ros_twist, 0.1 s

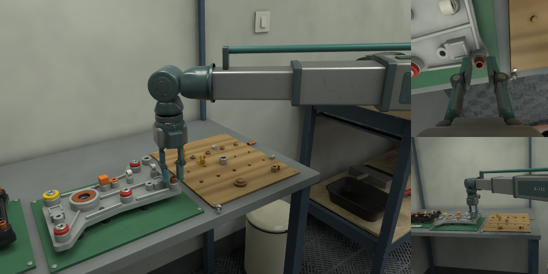R 604 -499 71, 0 0 -100, -98 17 0, 24. Base. Camera 916 139 464, -50 -78 -38, -84 55 -1

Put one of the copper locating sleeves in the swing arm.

twist: {linear: {x: -0.002, y: 0.001, z: 0.037}, angular: {x: 0.00, y: 0.00, z: 0.00}}
gripper: {position: 0.024}
cmd_vel: {linear: {x: 0.000, y: 0.000}, angular: {z: 0.00}}
